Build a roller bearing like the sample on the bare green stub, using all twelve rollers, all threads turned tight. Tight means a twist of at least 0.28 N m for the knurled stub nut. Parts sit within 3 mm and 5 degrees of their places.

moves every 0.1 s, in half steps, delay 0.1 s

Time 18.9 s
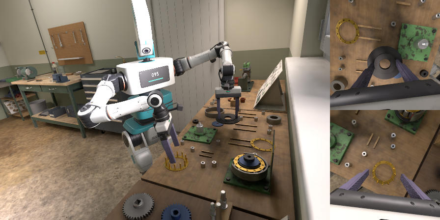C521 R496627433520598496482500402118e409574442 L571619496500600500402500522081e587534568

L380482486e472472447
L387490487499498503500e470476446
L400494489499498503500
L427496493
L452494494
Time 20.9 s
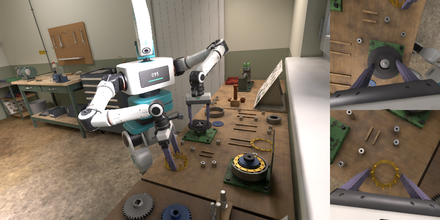C521 R496637434520598496483500401118e408578443 L534624493500600500402500519081e577530549

hold
L500498500
hold
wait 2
L500508500
L500522500
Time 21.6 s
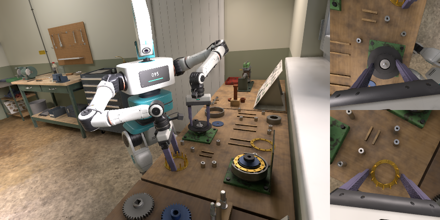C521 R496638434521598496483500401118e408578443 L534625493500600500402500519081e577531548

L500528500
L500526500
L500518500e499508494
L500510500e498502496
L500502500e500500500
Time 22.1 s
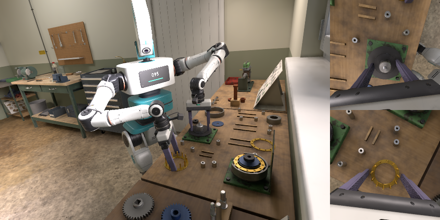C521 R496638434521598496483500401118e408578443 L534633493500600500402500519081e577534546

Le500498500
hold
hold
R500502500500500500460 L500502500500500500511
R501500502500500500460
R500500500500500500460
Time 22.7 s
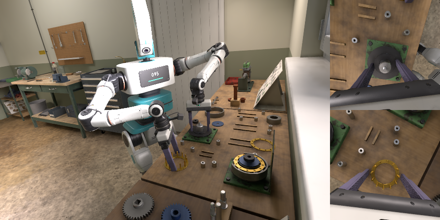C521 R496638434521598496483500401118e408578443 L534633493500600500402500519081e577534546

R500500500
hold
R500500500500500500460
R500500500500500500490
R500500500500500500490
R500500500500500500490
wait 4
R500482500 L499480503
R501462502 L502456504
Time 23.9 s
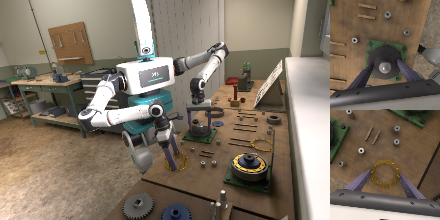C521 R496638434521598496483500401102e408578443 L534633493500600500402500519092e577534546

R511438512 L514432506500502500500
R521428532500498500500 L531426516500504500500
R539440561498494501500 L566450531500508500500e526484572
R555458584498490501500 L601482547501512502460e536504592
R564470597500490500500 L618502554501516502460
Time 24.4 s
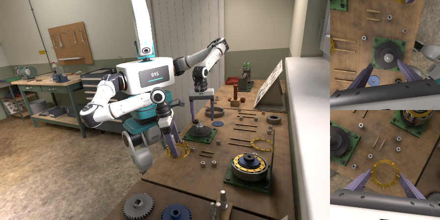C521 R500624441521598496485499401102e413573442 L541618497500600499403501522092e581529557

R563472600502490499500 L619512555502516499460
R561474599502490499500 L617518556501514497460
R562476598500490500500 L617522556501514497469
R563482600500490500500 L619524555500514500500
R563486600502492499500 L616526555502514499500
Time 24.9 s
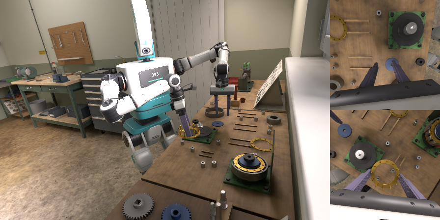C521 R517616468520598498494499400102e436571444 L573621511500600499407500536052e590537583

R558492594502492499500 L611522553501514497500
R551496582499492498500 L601520547501514497500
R539496561499494498500 L577514535502510499500
R525498539502496499500 L548510523502506499500
R511498517502498499500 L523504510499504498500
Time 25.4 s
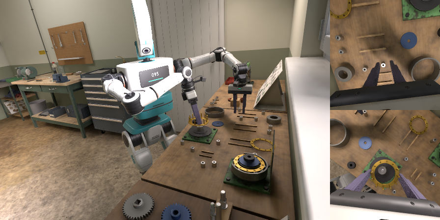C521 R532615491520598499501499400102e457568453 L601627525499600500412499547038e590546597

hold
R500498500
hold
hold
hold
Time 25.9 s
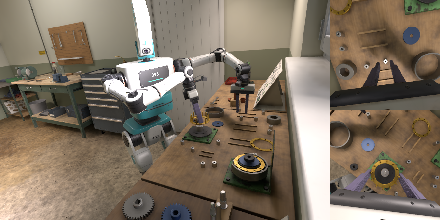C521 R534614493521598500502500400102e459568455 L604628526500600500412500548038e590546599

hold
R499514498 L498512501
R499532498500498500500 L498524501
R497546499 L498534501
R498548501 L498538501
R500544500 L498534501
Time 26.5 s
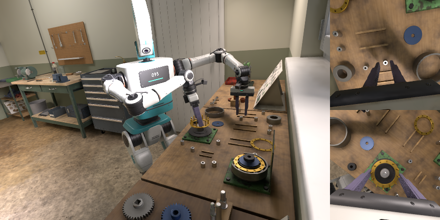C521 R533621493520598500503500400102e457571454 L604632526500600500412500548038e591548598

R500534500 L499526503
R500520500 L500514500
R500510500
R500508500 L500500500
R500508500
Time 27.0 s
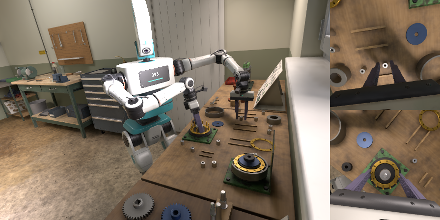C521 R534629493520598500503500400102e456576455 L604638526500600500412500548038e591549597

R500504500
hold
hold
R500502500500500500512 L500500500500500500462
hold
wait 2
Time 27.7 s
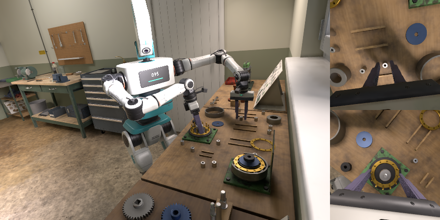C521 R534630493521598501503500400102e456576455 L604638526500600500412500548037e591549597

hold
hold
hold
hold
R500482500 L500482500
R497462499 L497462499
